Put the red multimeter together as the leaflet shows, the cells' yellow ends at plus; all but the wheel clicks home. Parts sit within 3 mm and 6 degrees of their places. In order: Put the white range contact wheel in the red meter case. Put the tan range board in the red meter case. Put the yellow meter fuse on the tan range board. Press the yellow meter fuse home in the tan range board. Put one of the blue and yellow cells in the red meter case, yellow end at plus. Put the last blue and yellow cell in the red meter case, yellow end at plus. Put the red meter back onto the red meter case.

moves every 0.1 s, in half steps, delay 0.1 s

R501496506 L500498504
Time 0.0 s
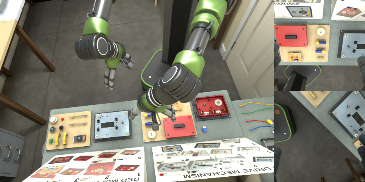C562 R469653352500600499441499420126t500425646i512574647m488574647e475572421 L499653304499600500400499501126t500575645i512426647m488426647e555590383

R501492506e498484496 L500492504
R501482506e497476494 L500482504e497478494
R501472506e498466496 L500472504e497468494
R501470508e497464494 L500472504e497466494
hold
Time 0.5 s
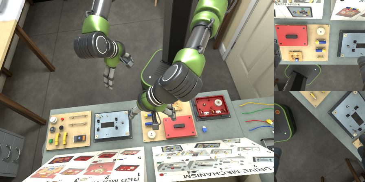C562 R469650352500600499440499420126t500425646i512574647m488574647e475570421 L499650304499600500400499501126t500575645i512426647m488426647e555589383

hold
hold
L498496502
hold
hold
R473510509490508497500 L503516526488508503500t500497500i500503500m500503500
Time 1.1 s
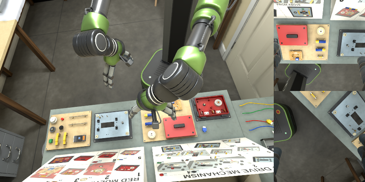C562 R469648352500600499440500420126t500425646i512574647m488574647e475568421 L499649304499600500400499501126t500575645i512426647m488426647e555586383

R443522513477518497500 L508536551479516509500t500489500i500511500m500511500
R408532525465528494500 L515558589467526512500t500488500i500512500m500512500
R390528540455534493500 L522562616460532515500t500489500i500511500m500511500
R384518558451536494500 L529558641457536513500t500489500i500511500m500511500
R390504574449538496500 L539550656455538514500t500494500i500501500m500501500
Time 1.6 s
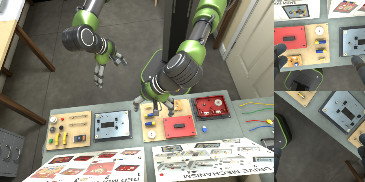C562 R458653354502599484431490428126t500425646i512574647m488574647e470582433 L501656314493599486401495513107t500563646i512439647m488439647e562599398

R402486589450536500500 L544536666459536513500t500490501i500507501m500507501
R415470599450536502500 L551526669461536513500t500498500i500503500m500503500
R431454609452534504500 L555514671465534512500t500497499
R444442616454532504500 L557504670467532510500t500499499i500502499m500502499
R456428620456530505500 L559492672471530510500t500492500i500505500m500505500
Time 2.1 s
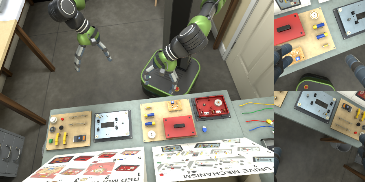C562 R438650370495588452416470455126t500425646i512574647m488574647e469603464 L509663345478590462408494538090t500553646i512447647m488447647e580612435

R469416625457528507500 L561482670473528507500t500478499i500517500m500517500
R483404625459528509500 L563474666475526507500t500501500i500501500m500501500
R497398621461526511500 L561470656477526507500
R505406604467522510500 L554470630483522506500t500512500
R510422581475516509500 L544474599486516504500
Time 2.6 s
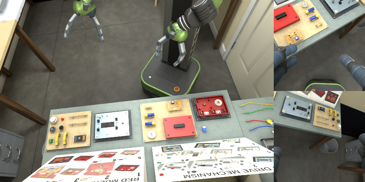C562 R431633394480570431411457483126t500425646i512574647m488574647e482611491 L520660378465580452417498556077t500547646i512453647m488453647e600607468

R508450549485510506500 L528482561492510503500
hold
hold
Li500499500m500499500
hold
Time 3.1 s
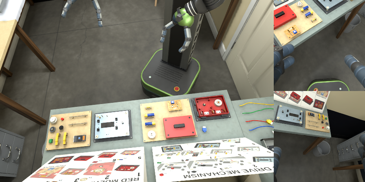C562 R433623404472561426412452494126t500425646i512574647m488574647e491612500 L526656391460576450422500562085t500552646i512450647m488450647e608600480

hold
hold
R502498504
R502498504 L502498504
R502498504
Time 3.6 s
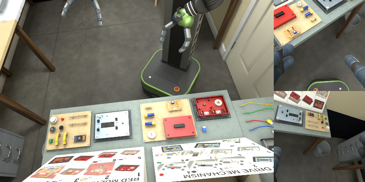C562 R432623404472561426412452495126t500425646i512574647m488574647e491612500 L526657391460576450422500562085t500552646i512449647m488449647e608600480

hold
hold
L502500502
B504497505
B510491515
B519483527
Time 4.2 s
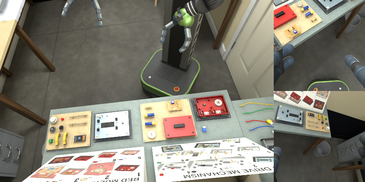C562 R433623403472560425413452494126t500425646i512574647m488574647e490612500 L527656391460576449421500562085t500552646i512449647m488449647e608600480

B526477538
B534471547
B540466556
B546462564
B550460570
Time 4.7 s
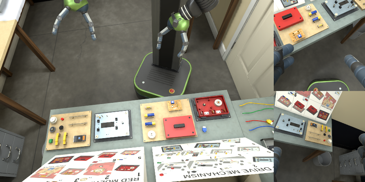C562 R427623379485560422415452480126t500425646i512574647m488574647e471612485 L522656382469576443412500548085t500552646i512449647m488449647e590600482

B554457574
B555456576
B556455577
B555456577
B554457575
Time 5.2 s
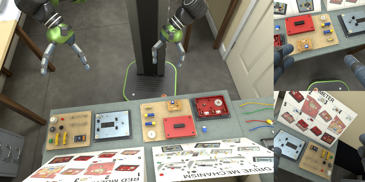C562 R427623336506561421423452458126t500425646i512574647m488574647e442612452 L518656364485576437403500523085t500552646i512449647m488449647e558600480

B550460570
B546463563
B540467556
B534471548
B526477538
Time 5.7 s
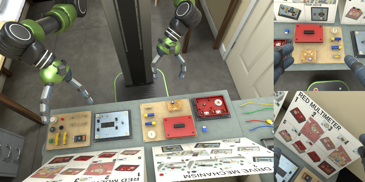C562 R437623300524561424435452441126t500425646i512574647m488574647e424612415 L518657348500577436400500500085t500552646i512449647m488449647e529600470

B519483527
B511490516
hold
hold
hold
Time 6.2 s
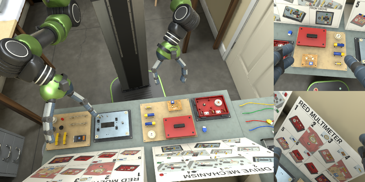C562 R441623290529561426439452437126t500425646i512574647m488574647e419612401 L519657344505577436400500493085t500552646i512449647m488449647e519600466

hold
hold
hold
hold
hold
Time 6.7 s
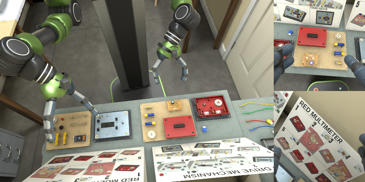C562 R442623291529561426439452437126t500425646i512574647m488574647e420612401 L519657344504577436400500493085t500552646i512449647m488449647e520600465

hold
hold
L490516483509492505500t500494500i500506500m500506500
L479534460517486508500t500488500i500511500m500511500
L463558430530476514500t500488500i500511500m500511500
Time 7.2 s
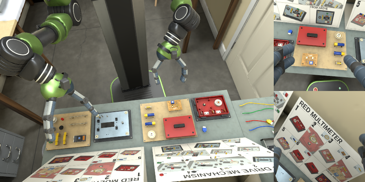C562 R442623291529561426439452437126t500425646i512574647m488574647e419612401 L519658344505578437400499491080t500549646i512452647m488452647e520600465

L455574411538468517500t500488500i500512500m500512500
L447584400543464521500t500488500i500512500m500512500
L445588396545462521500t500488500i500512500m500512500
L443590396545462523500t500489500i500512500m500512500
L443590398545462523500t500495499i500504499m500504499
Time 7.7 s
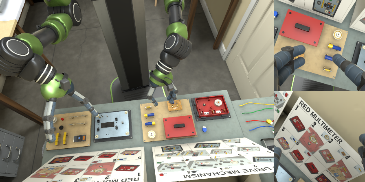C562 R442623291529561426439452437126t500425646i512574647m488574647e419612401 L510674326506592461405493469042t500529646i512470647m488470647e529609442

L445592400545462523500t500483495i500513497m500513497
L450590403543464521500t500496499i500503499m500503499
L458580417538470517500t500487496i500511498m500511498
L466562434530476514500t500506502i500498501m500498501
L479538460
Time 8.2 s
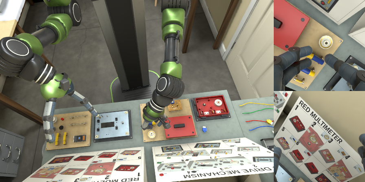C562 R441623291529561426439452437126t500425646i512574647m488574647e419612401 L500692307498600491417493445016t500515643i512482645m488482645e526611407

L490518481509492505500
Li500498501m500498501
hold
hold
hold
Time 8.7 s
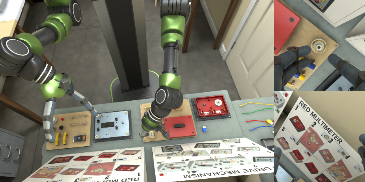C562 R441623291529561426439452437126t500425646i512574647m488574647e419612401 L497696304495600497420494440029t500523645i512477647m488477647e525609396

hold
hold
L500498500
hold
hold
L500514502
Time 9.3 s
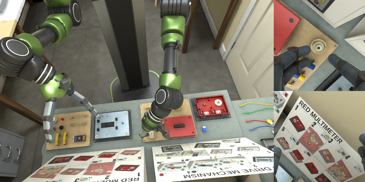C562 R441623291529561426439452437126t500425646i512574647m488574647e419612401 L498696303495600497420494440029t500523645i512477647m488477647e525609395

L500530502
L500544502
L500546500
L500540502
L500532502
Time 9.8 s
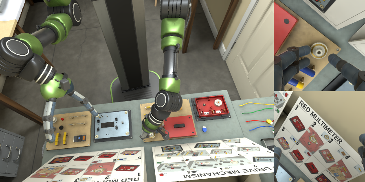C562 R441623291529561426439452437126t500425646i512574647m488574647e419612401 L497702303495600497420494440029t500523645i512477647m488477647e524608392

hold
hold
hold
hold
Lt500497500i500504500m500504500
Lt500496500i500505500m500505500
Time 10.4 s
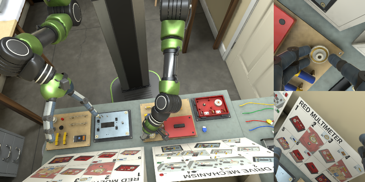C562 R441623291529561426439452437126t500425646i512574647m488574647e419612401 L497706303495600497420494440029t500523645i512478647m488478647e524607390

Lt500496500i500505500m500505500
Lt500496500i500505500m500505500
Lt500496500i500505500m500505500
Lt500496500i500505500m500505500
L500500502t500501500i500501499m500501499
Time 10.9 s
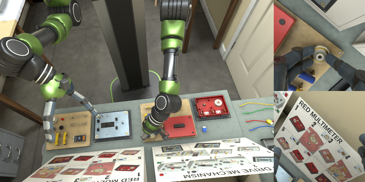C562 R441623291529561426439452437126t500425646i512574647m488574647e419612401 L498706303495600497420494440017t500518645i512484647m488483647e524607390

Lt500497498i500503498m500504498
L500500502t500493497i500506497m500506497
Lt500491497i500507498m500507498
hold
hold
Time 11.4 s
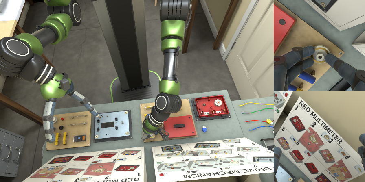C562 R441623291529561426439452437126t500425646i512574647m488574647e419612401 L498706303495600497420494440017t500518645i512484647m488484647e524607390

L502476504
L509456507m500508497
L537442520
L567446538
L599462554
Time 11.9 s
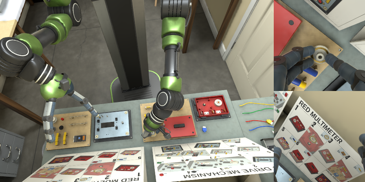C562 R441623291529561426439452437126t500425646i512574647m488574647e419612401 L500699304495600496420494440017t500518645i512484647m488484647e525608394

L619478564
L629490569
L632496571
L632500571
L632504573
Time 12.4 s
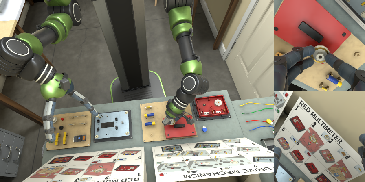C562 R442623291529561426439452437126t500425646i512574647m488574647e419612401 L524696317495600496420493440017t500518645i512484647m488484647e529611409

L634506572
L634508572
L632512571
L627514567
L610514559
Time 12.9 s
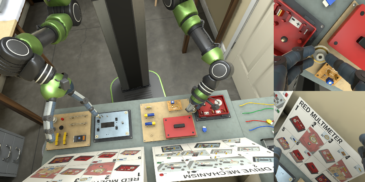C562 R442623291529561426439452437126t500425646i512574647m488574647e419612401 L550697331494600496420493440017t500518645i512484647m488484647e530612415

L590510547
L556506531
L530502516
hold
hold
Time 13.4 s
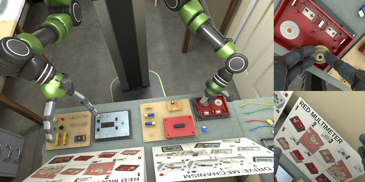C562 R442623291529561426439452437126t500425646i512574647m488574647e419612401 L564699338495600496420493440017t500518645i512484647m488484647e532612414

hold
hold
L498518502500500498500
L498534502
L498540502502500498500
L500534500
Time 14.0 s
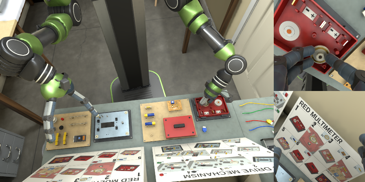C562 R442623291529561426439452437126t500425646i512574647m488574647e419612401 L564702338496600497420494440017t500518645i512484647m488484647e533612413

L500522500
hold
hold
hold
hold
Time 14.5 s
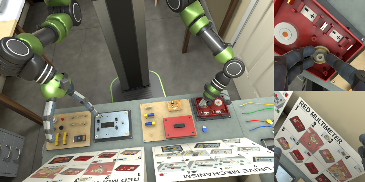C562 R442623291529561426439452437126t500425646i512574647m488574647e419612401 L564706338496600497420495440017t500518645i512484647m488484647e534611411

hold
Lt500493498i500506498m500506498
Lt500497499i500502499m500502499
Lt500502500i500497500m500497500
Lt500504500i500495500m500495500
Li500494500m500495500
Li500496500m500494500
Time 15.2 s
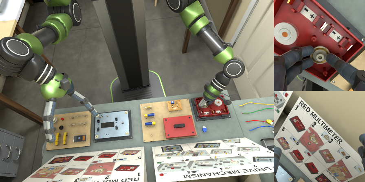C562 R442623291529561426439452437126t500425646i512574647m488574647e419612401 L564706338496600497420495440021t500521645i512481647m488483646e534611411

Li500499500m500494501
Lm500493501
hold
Lt500501501m500493502
Lm500492502
hold
Lm500492502
L500500504
L500496504498502500500t500505500i500496500m500487502
L500478504498508498500t500510500i500492500m500482501
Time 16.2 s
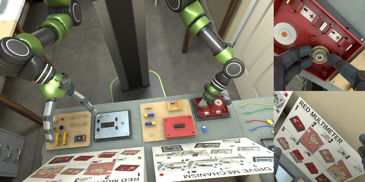C562 R441623291529561426439452437126t500425646i512574647m488574647e419612401 L564706338496600497420495440025t500522646i512479647m488481646e534611411

L499456504498516498500t500512500i500493500m500480501
L492440503498530496500t500511500m500482501
L482436504497546494500t500502500m500487500
L468450502497564492500t500498500m500502500
L456468503497576490500t500496500m500509500
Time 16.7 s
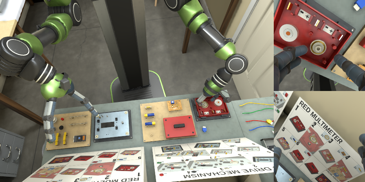C562 R442623291529561426439452437126t500425646i512574647m488574647e419612401 L563697338498600496411497455049t500533646i512472647m488461647e532612414

L446484505497584490500m500510500
L440492505497588490500
L438496506495592489500
L438498506495592489500
L438500506495592489500
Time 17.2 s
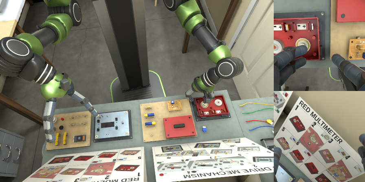C562 R442623291529561426439452437126t500425646i512574647m488574647e419612401 L552694338503600493401504512041t500530646i512472647m488471647e531612414

L440502505497592490500
L440502505497592490500
L440504505497592490500
L440504505495592489500
L440504505495592489500
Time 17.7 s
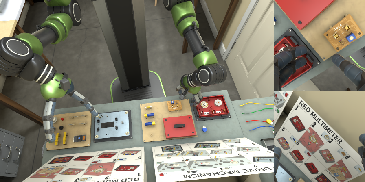C562 R442623291529561426439452437126t500425646i512574647m488574647e419612401 L541695339504599487428512568041t500530646i512472647m488471647e530612414

L440506505495590489500
L442506505497588488500
L448506504497576490500
L460504505497562492500
L474502503498540496500
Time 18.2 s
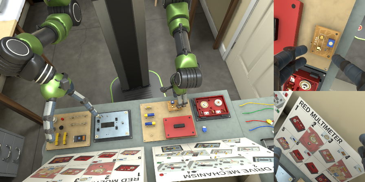C562 R441623291529561426439452437126t500425646i512574647m488574647e419612401 L529696340503598482480518596041t500530646i512472647m488471647e528612415

hold
hold
hold
hold
L500512502508500499500
L500522500514500500500
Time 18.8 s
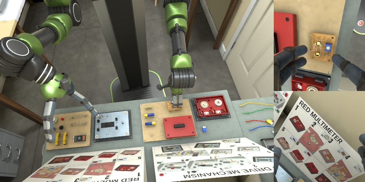C562 R442623291529561426439452437126t500425646i512574647m488574647e419612401 L527696340501598481493519598041t500530646i512472647m488471647e528612416

L502534498520500502500
L502538498522500501500
L502540498518500502500
L500536500
L500524502
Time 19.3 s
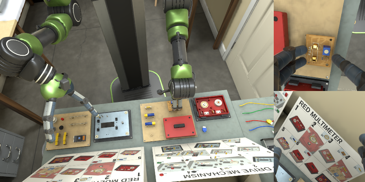C562 R442623291529561426439452437126t500425646i512574647m488574647e419612401 L527702339501600493493507599041t500530646i512472647m488471647e528611405

hold
hold
hold
hold
hold
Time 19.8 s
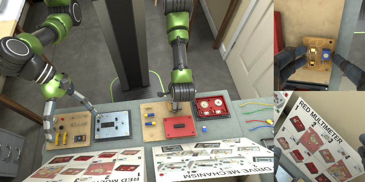C562 R441623291529561426439452437126t500425646i512574647m488574647e419612401 L527706340500600495493505600041t500530646i512472647m488471647e528610402

Lt500495500i500505500m500506500
hold
Lt500495500i500505500m500506500
Lt500495500i500505500m500505500
Lt500495499i500504499m500504499
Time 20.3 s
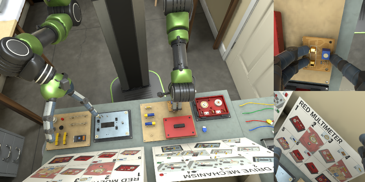C562 R442623291529561426439452437126t500425646i512574647m488574647e419612401 L527705339500600495493505600032t500525646i512476647m488476647e528610402

Lt500491497i500507498m500508498
Lt500487495i500510496m500511496
Li500510497
Lt500487496i500511497m500511497
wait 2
L500478502
L508458501498500500500
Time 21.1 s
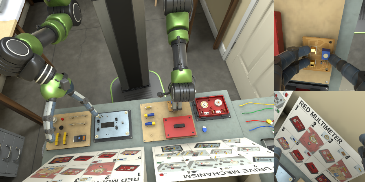C562 R442623291529561426439452437126t500425646i512574647m488574647e419612401 L527706340500600495493505600029t500523645i512477646m488477647e528610402

L534446502494500499500
L569450502490500499500
L601466502
L625482499498500498500
L635498498506502499500
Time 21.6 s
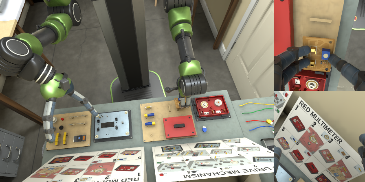C562 R441623291529561426439452437126t500425646i512574647m488574647e419612401 L538697339500600490493510599029t500523645i512477646m488478647e529611408

L634508496510502499500
L617512498
L593512501
L559508503
hold
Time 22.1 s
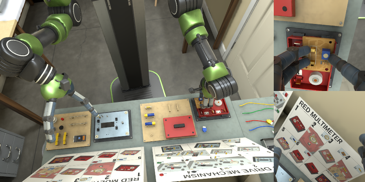C562 R442623290529561426439452437126t500425646i512574647m488574647e419612401 L561699338500600495494505600029t500523645i512477646m488478647e535610400

hold
hold
hold
L500498500
hold
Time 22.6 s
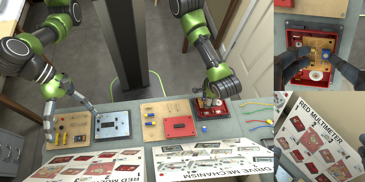C562 R442623291529561426439452437126t500425646i512574647m488574647e419612401 L563699339501600495494505600029t500523645i512477646m488478647e536609399

L500500502
L498508502500502498500
L498518502
L498522502
L500520500
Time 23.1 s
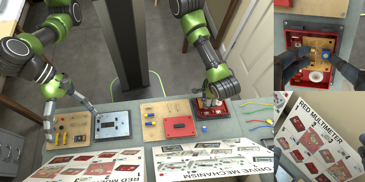C562 R442623291529561426439452437126t500425646i512574647m488574647e419612401 L563701339501600495494505600029t500523645i512477646m488478647e536609398

hold
hold
L500502502498500498500
hold
hold
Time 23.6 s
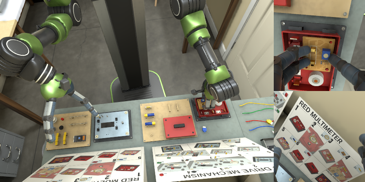C562 R442623291529561426439452437126t500425646i512574647m488574647e419612401 L563703339502600494495506600029t500523645i512477646m488478647e536609397

hold
L500504500
L500508500
L500514500
L500518500
L500520500
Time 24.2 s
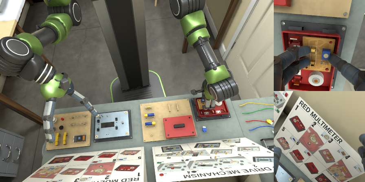C562 R441623291529561426439452437126t500425646i512574647m488574647e419612401 L563703339502600494495506600028t500523645i512477646m488478647e536609397

hold
hold
hold
L500512502
L500506502
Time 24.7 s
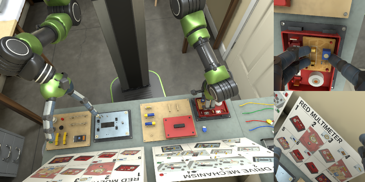C562 R441623291529561426439452437126t500425646i512574647m488574647e419612401 L563703339502600495495506600028t500523644i512478646m488478646e537608396

L500500502
L500494502
L500492502
hold
hold
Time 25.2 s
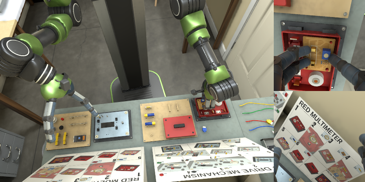C562 R442623290529561426439452437126t500425646i512574647m488574647e419612401 L563703339502600494495506600028t500523645i512478646m488478647e536609397

L500494500
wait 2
Lt500490497i500508498m500508498
Lt500496499i500503499m500503499
Lt500501500i500499500m500499500
Lt500502500i500498500m500498500
Lt500503500i500496500m500496500
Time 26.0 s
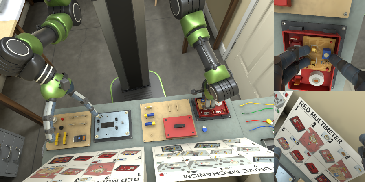C562 R442623291529561426439452437126t500425646i512574647m488574647e419612401 L563703338502600494495506600030t500525645i512477647m488477647e536609398

Li500496500m500496500
hold
Lt500502500
hold
hold
Lt500502500
